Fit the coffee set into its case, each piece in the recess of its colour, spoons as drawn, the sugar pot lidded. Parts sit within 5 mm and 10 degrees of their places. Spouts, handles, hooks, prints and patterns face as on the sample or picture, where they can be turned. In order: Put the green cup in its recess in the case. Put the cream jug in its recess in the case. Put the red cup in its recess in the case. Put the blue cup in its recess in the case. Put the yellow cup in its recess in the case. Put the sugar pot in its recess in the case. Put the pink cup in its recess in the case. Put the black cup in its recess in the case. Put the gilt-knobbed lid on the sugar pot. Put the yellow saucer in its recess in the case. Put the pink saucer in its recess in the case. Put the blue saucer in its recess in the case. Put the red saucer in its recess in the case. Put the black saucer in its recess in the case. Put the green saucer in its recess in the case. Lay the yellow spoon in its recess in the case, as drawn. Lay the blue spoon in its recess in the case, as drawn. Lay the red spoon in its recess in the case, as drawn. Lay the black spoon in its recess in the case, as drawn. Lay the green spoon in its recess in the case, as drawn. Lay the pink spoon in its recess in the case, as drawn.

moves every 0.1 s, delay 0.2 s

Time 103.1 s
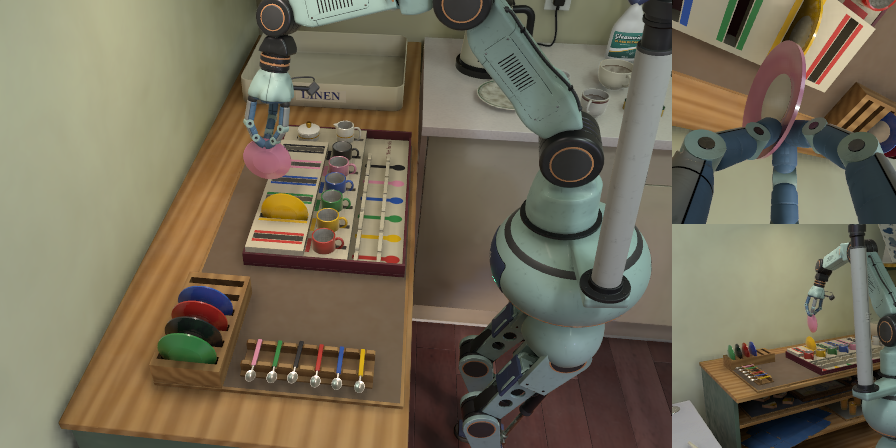C539 R464680540485595474489472405001t500490647i506504646m494504645e556602533

R520509562499500500500
R518520557t500512493i493490494m506491494
R515533547500500500500
R510536532
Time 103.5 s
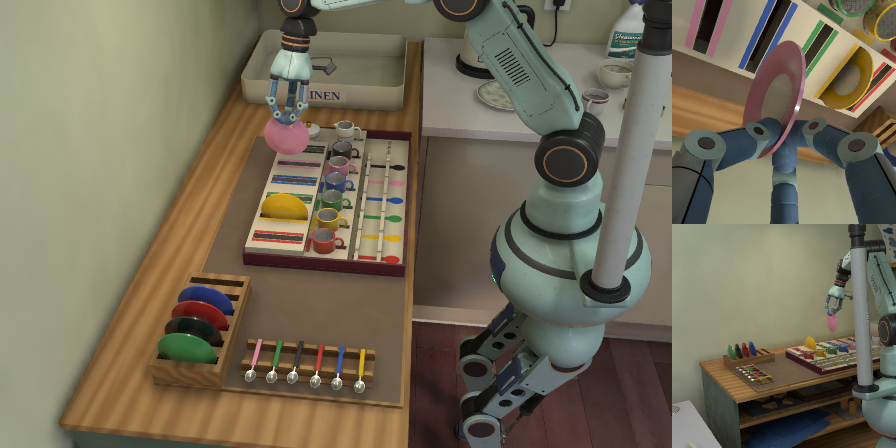C539 R473684566484595473489471405001t500490647i506504646m494504645e558604544

R505526517
R502513506500500500500
R501505501
hold
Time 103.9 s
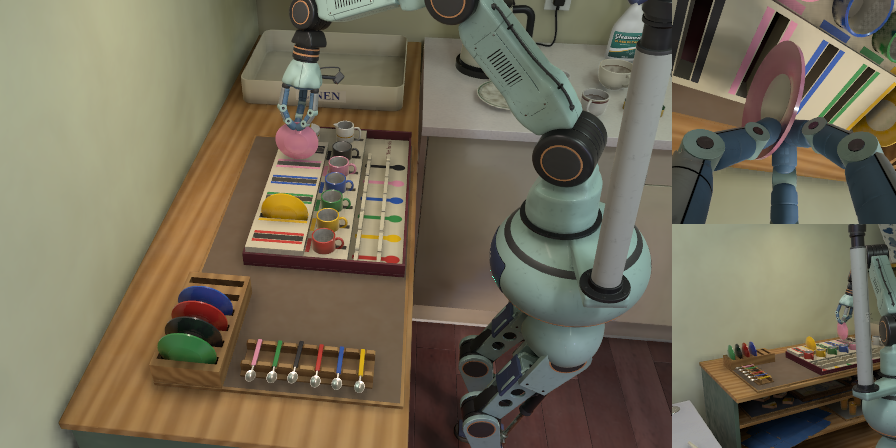C539 R476696575484595472489470405001t500490646i506504646m494504645e556608550

R500500500i494490494m505491495
hold
R500502500
R500505500499499500500
R500509501498499500500
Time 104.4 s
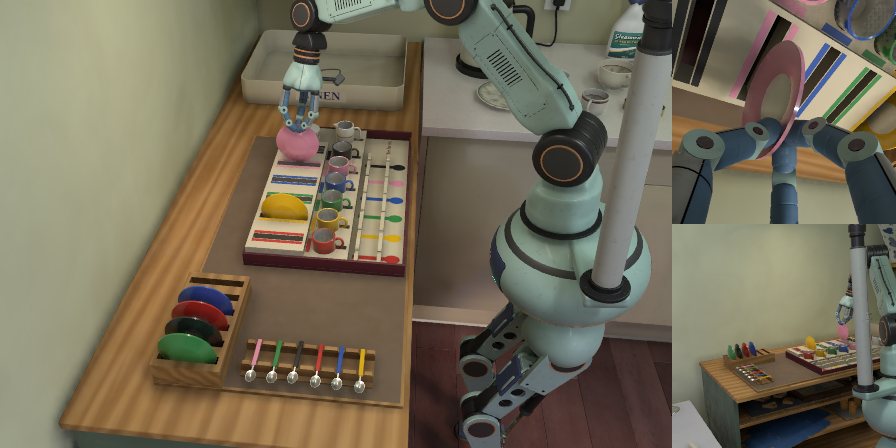C539 R476696575484595472489471405001t500489646i507504645m493504645e556608550

R500513502
R501515502
R501516502
R500516502
